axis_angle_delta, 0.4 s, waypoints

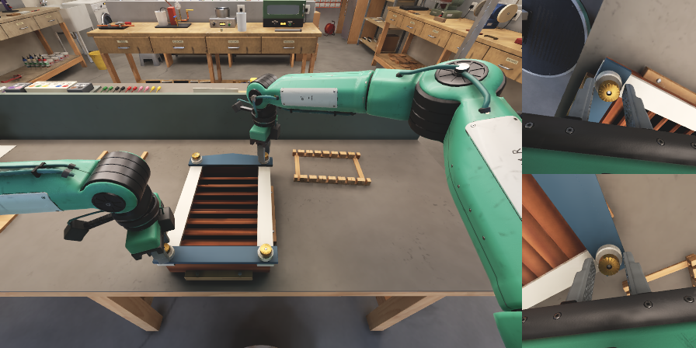R 683 -8 101, 1 -1 -100, 94 -35 2, 36. L 361 213 99, 0 0 -100, 95 31 0, 36. Base. Head 0 44. Camera 138 2 542, 72 0 -70, 0 -100 0

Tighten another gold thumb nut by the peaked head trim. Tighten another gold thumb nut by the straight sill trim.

right position: 0.0 0.0 -0.1; rotation: -0.02 0.00 1.00 31.5
left position: 0.0 0.0 0.0; rotation: 0.01 0.01 1.00 31.2
base: 0.0 0.0 0.0
head: 0.7 -0.1
